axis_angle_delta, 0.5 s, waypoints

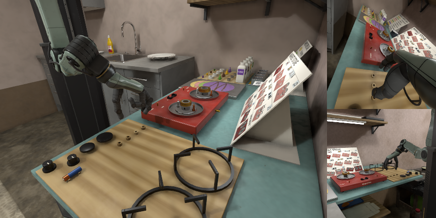R 422 281 97, 0 1 -100, -20 98 1, 72, tips 20 10 149, 31 101 150, 8 102 150, -13 49 80. Base. Camera 1005 258 373, -88 21 -43, 26 97 -4

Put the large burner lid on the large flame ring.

position: 1.7 -11.5 -3.4; rotation: -0.06 0.01 -1.00 15.3; gripper: 7.2; thumb: 0.0 0.1 0.0; middle: 0.0 -0.1 0.0; ring: 0.0 0.0 0.0
base: 0.0 0.0 0.0
